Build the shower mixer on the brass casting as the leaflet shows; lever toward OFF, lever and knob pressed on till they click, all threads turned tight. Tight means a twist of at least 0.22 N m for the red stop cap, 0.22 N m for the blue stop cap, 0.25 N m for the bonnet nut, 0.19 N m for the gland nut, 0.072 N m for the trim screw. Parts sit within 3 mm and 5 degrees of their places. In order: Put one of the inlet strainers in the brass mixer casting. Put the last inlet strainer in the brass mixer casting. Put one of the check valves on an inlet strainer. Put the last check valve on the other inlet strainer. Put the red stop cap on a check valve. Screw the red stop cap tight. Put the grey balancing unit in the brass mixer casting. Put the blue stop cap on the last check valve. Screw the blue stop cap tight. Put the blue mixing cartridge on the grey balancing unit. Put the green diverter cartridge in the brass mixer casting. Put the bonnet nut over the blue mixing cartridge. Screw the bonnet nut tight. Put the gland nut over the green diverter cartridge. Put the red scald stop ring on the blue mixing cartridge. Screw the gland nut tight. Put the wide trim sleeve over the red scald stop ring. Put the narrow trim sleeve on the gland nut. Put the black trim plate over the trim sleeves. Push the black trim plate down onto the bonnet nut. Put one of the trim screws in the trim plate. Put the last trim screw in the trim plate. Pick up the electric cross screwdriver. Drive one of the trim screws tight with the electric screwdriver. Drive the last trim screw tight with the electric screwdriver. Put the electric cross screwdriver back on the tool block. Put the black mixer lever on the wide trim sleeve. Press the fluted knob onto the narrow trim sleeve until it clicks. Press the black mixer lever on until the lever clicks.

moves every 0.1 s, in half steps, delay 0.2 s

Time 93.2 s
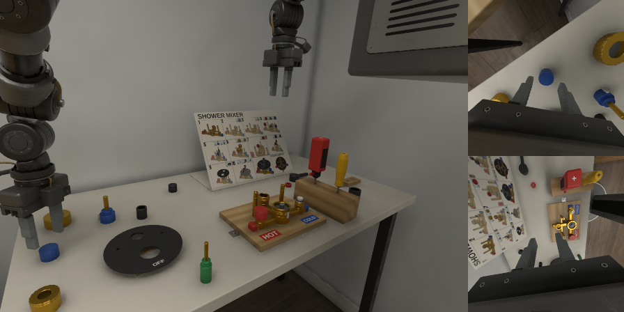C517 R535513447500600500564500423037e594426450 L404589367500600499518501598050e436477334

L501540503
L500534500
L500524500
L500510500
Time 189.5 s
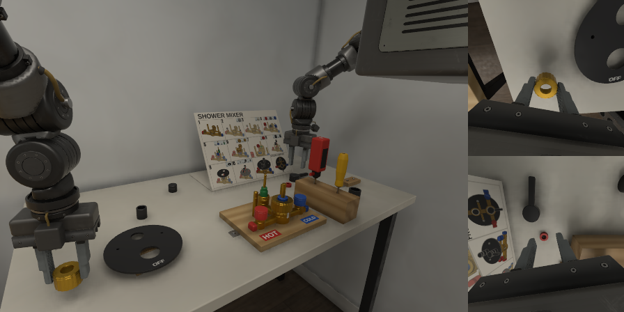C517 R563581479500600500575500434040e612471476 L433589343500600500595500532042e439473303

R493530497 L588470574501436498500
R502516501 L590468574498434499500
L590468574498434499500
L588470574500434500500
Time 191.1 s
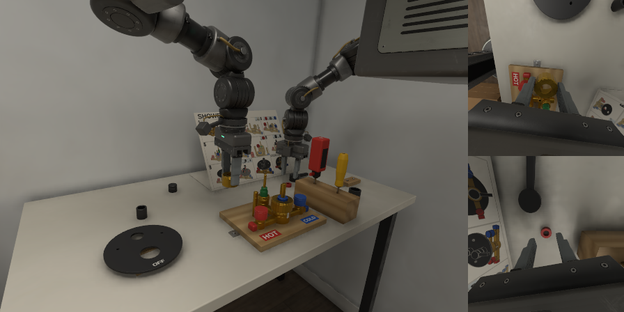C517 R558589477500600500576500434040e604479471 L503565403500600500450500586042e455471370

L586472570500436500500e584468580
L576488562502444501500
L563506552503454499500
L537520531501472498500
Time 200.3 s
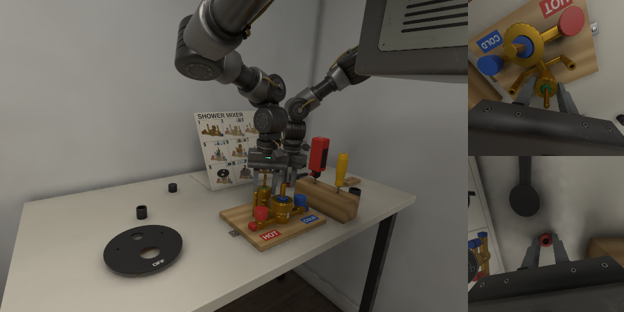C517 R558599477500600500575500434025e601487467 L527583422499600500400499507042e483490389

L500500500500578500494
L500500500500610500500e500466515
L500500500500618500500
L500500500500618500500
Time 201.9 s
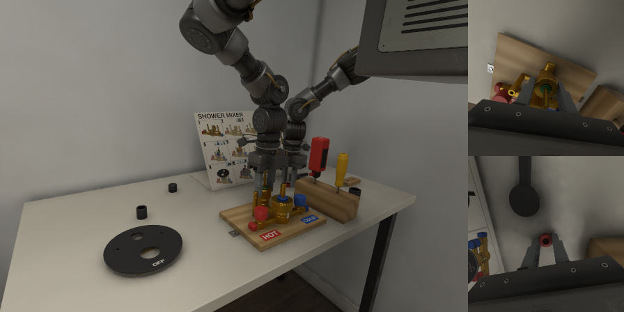C517 R558599477500600500576500434025e601487468 L527583423501600500573499568042e486475396

L501500498500620500500e500500500
L499500497500620500500e502500501
L499500497499620502500e504502502
L499500497500618500500e502504501
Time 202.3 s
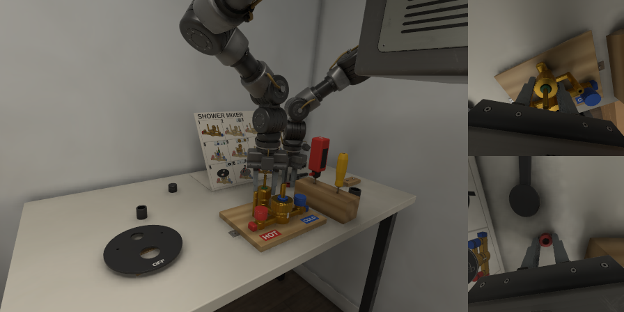C517 R558599477500600500575500434025e601487468 L527583423501600500600499494042e487475396

L499500497500620500500e502504501
L499502497500620500500e504500502
L499502497500620500500e502500501
L499502497500620500500e497506497
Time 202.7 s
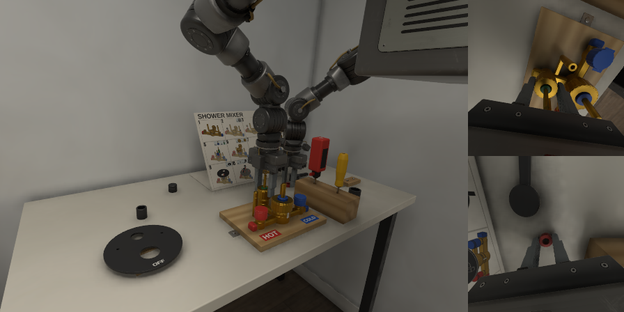C517 R558599477500600500575500434025e601487468 L527583422500600499555499417042e487475397

L498502499500620500510e500502500
L498502499500618500500
L498502499502616501500
L500498500502582501500
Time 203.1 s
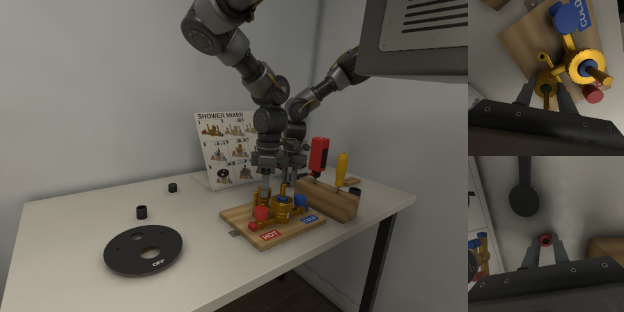C517 R558599477500600500576500434025e601487468 L527583422500600499486499401042e488475397

L500498500500538500500
L502498501
L500500500
hold
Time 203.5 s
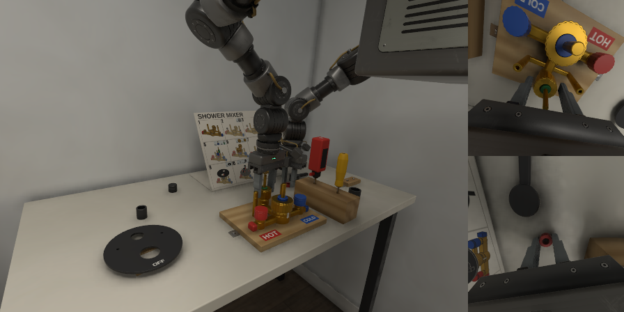C517 R558599477500600500576500434025e601487468 L527584422499600500427500431052e490471399

hold
hold
L500500500500454500500
L500500500500408500500
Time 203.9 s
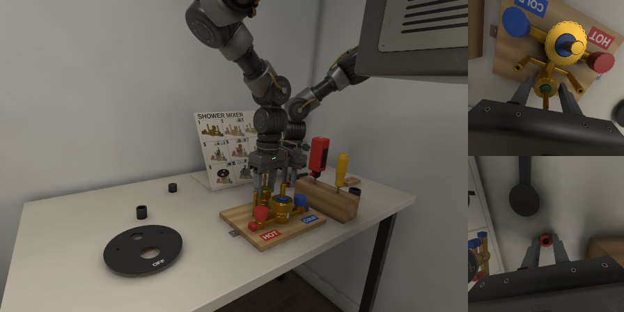C517 R558599477500600500576500434025e601487468 L527584422499600500427500431052e490471399

L500500500500382500500
L498500499500382500500
L500500500500382500500
L501500498500382500500
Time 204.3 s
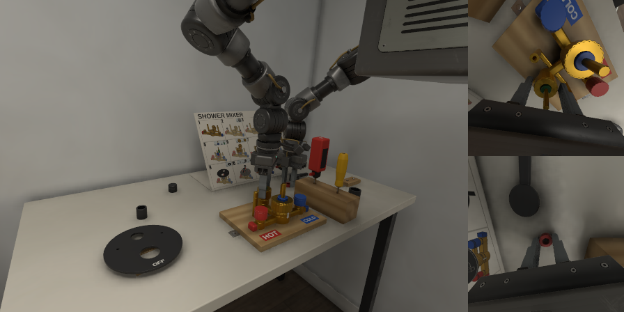C517 R558599477500600500576500434025e601487468 L527584422500600499478499402052e487475397

L501500498500382500500
L500500500500382500500
L500500500500382500500
L500500500500380500500
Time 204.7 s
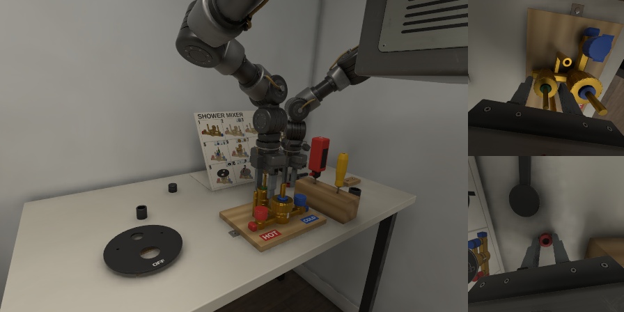C517 R558599477500600500575500434025e601487468 L527584422500600499556499417052e485482393

L500500500500380500500
L500500500500382500500
L501500498499380502500e500508496
L500500500499382502500e502500501
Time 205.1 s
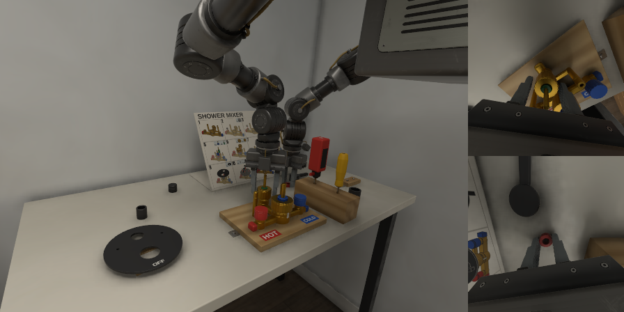C517 R558599477500600500575500434025e601487468 L527584422501600500599499485052e483488389

L502500501500382500500e501496503
L502500501500382500500e499504497
L500500500500380500500e500500500
L498500499500382500500e501504498
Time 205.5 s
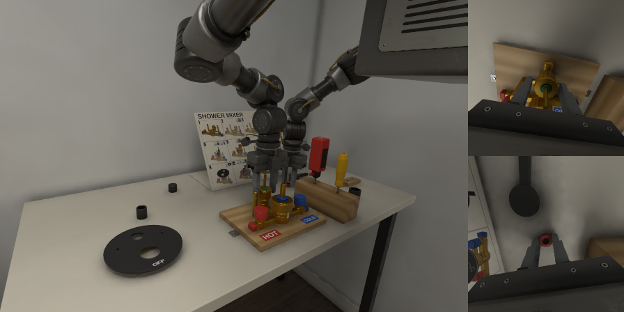C517 R558599477500600500576500434025e601487468 L527584422501600500579499562052e483490388

L498500499500380500500e500500500
L501500498500380500500e501498503
L501500498500382500500e501498503
L500500500500382500500e503496503
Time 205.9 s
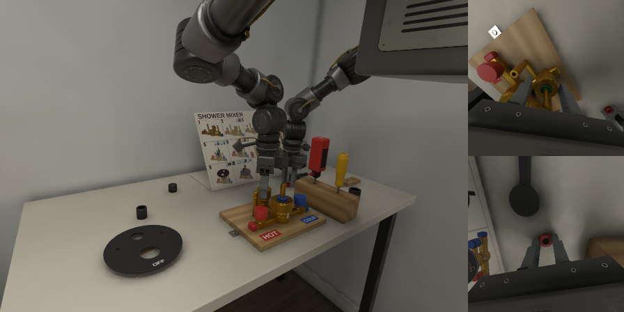C517 R558599477500600500576500434025e601487467 L526584422500600501508499600052e483490388

L500500500500380500500
L500500500500380500500e502500501
L501500498500380500500e501498503
L499498502500380500486e502492505
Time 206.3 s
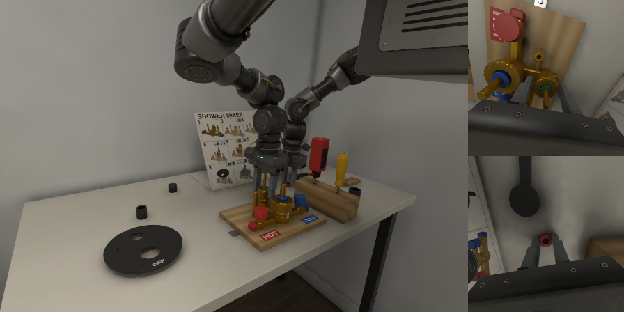C517 R558599477500600500575500434025e601487467 L527584422500600501434499575052e483490388

L501500498500380500500
L500500500500386500500e501516492
L500500500500424500500
L500500500500472500500
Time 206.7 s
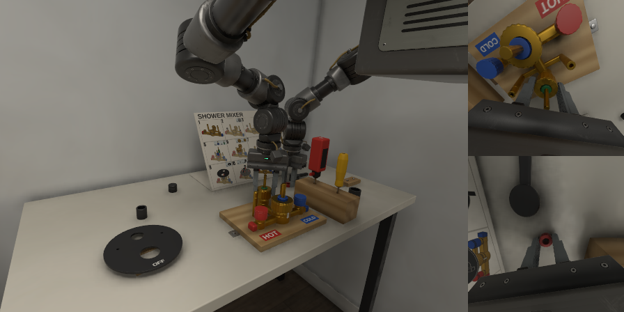C517 R558599477500600500575500434025e601487467 L527584422499600500400499502042e483491388

L500500500500536500494
L500500500500586500500
L500500500500614500500
L502500501500620500500e502470516
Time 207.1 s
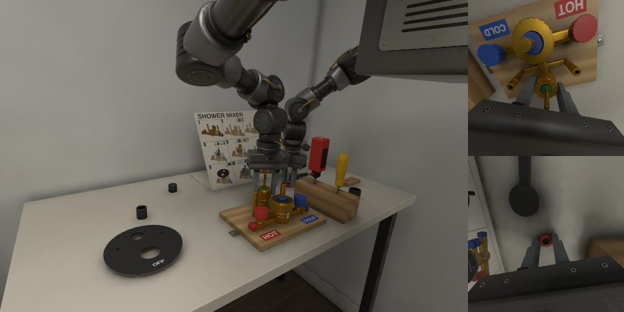C517 R558599477500600500576500434025e601487467 L527584422499600500400499496042e483492388

L502500501500620500500
L502500501500620500500e505462519
L502500501500620500500
L502500501500620500500
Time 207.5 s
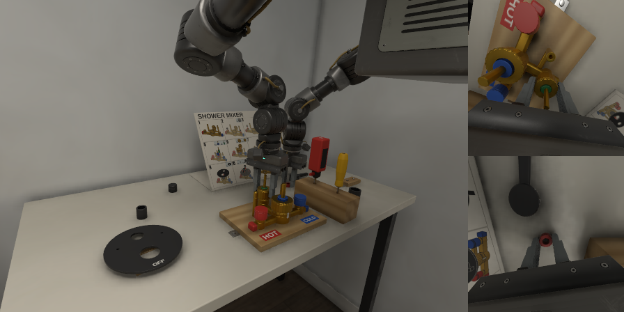C517 R558599477500600500576500434025e601487467 L527584422500600501428499570042e483487390

L502500501500618500500
L502500501500620500500e514466519
L503500499500620500500
L503500499500620500500e509480510
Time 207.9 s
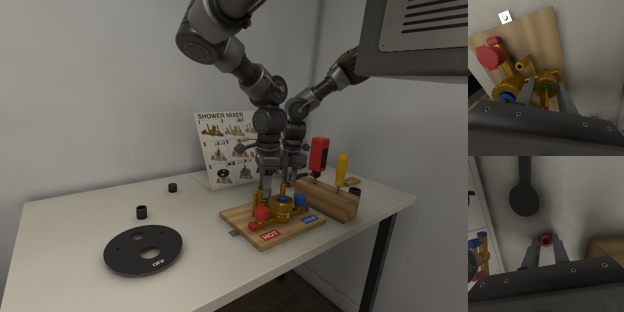C517 R558599477500600500576500434025e601487468 L527584422500600501502499600042e485480393

L503500499500620500500e505494504
L503502499500620500500e502498501
L501502498500620500500e502504501
L501502498500620500500e502502501
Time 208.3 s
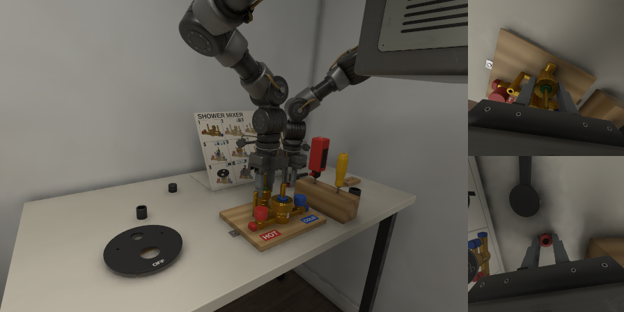C517 R558599477500600500575500434025e601487468 L527584423501600500575499566042e487476396

L501502498500618500500e502502501
L501502498500620500500e504502502
L501502498500620500500e504504502
L501502498500618500500e499506497
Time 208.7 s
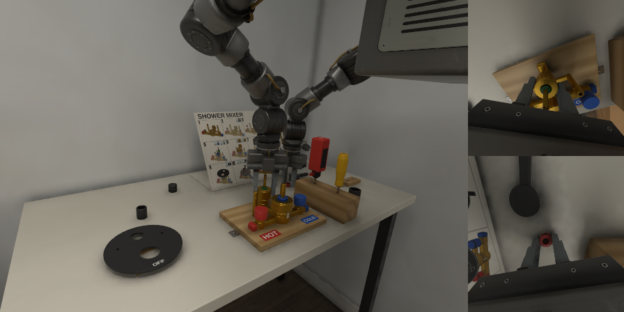C517 R558599477500600500575500434025e601487468 L527584423501600500600499490042e487475396

L501502498500620500500e499506497
L501502498500618500500e502500501
L501502498500618500500e502500501
L500502500500618500500e497504497
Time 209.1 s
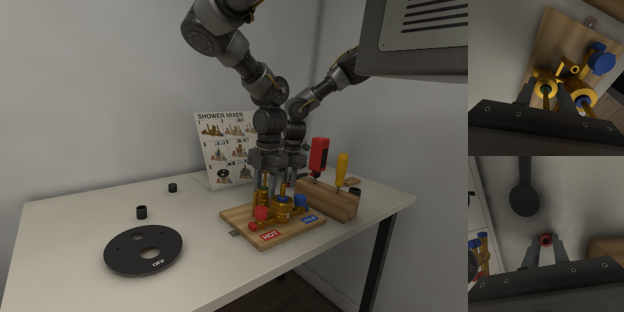C517 R558599477500600500575500434025e601487468 L527584422500600499568499427042e487476396

L500502500500618500500e502500501
L500502500500618500510
L500502500500620500500
L500502500500612500500
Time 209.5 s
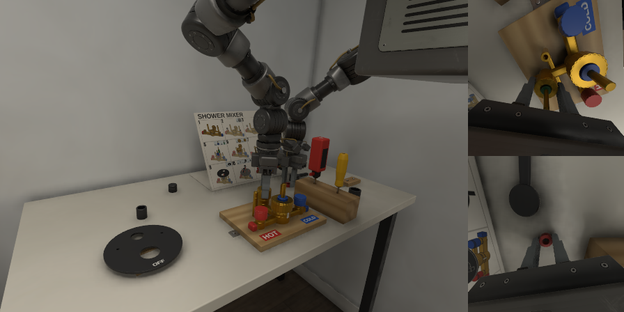C517 R558599477500600500576500434025e601487467 L527584422500600499484499401042e488476397

L499500502500574500500
L500498500500532500500
hold
hold
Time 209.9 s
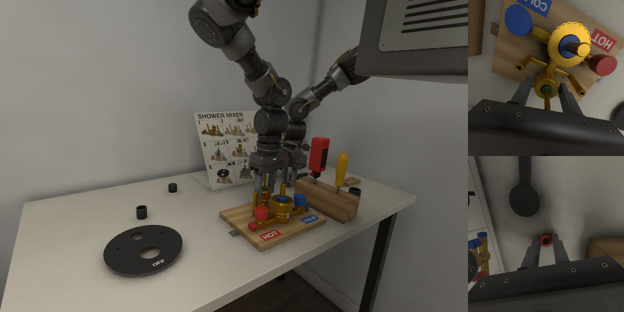C517 R558599477500600500576500434025e601487468 L527584423499600500429499430052e491471399

hold
L500500500
hold
hold
L500500500500454500500
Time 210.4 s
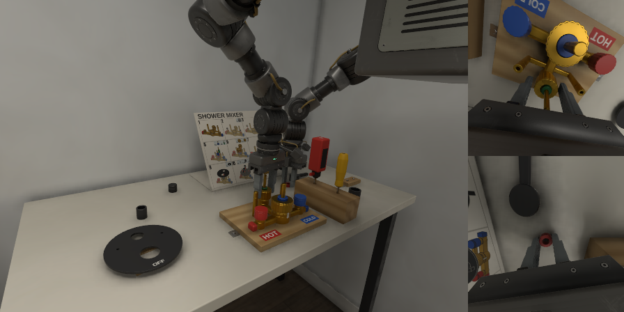C517 R558599477500600500576500434025e601487468 L527584422499600500428499431052e491470399

L500500500500408500500
L498500499500382500500
L498500499502382501500
L498500499502382501500
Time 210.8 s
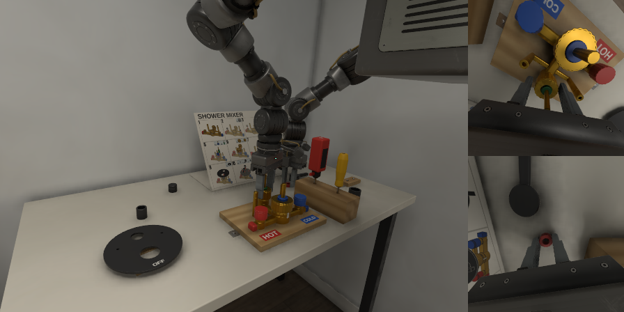C517 R558599477500600500576500434025e601487468 L527584422500600499451499413052e490473398

L503500499500382500500
L500500500500382500500
L502500501500382500500
L500500500500382500500
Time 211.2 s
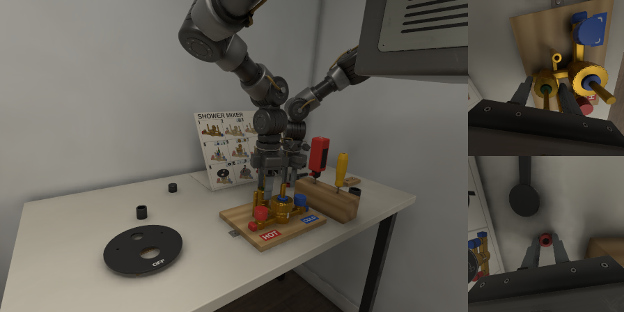C517 R558599477500600500576500434025e601487468 L527584422500600499530500405052e486480394

L500500500500382500500
L501500498500382500500
L500500500500380500500
L500500500500382500500e496522488
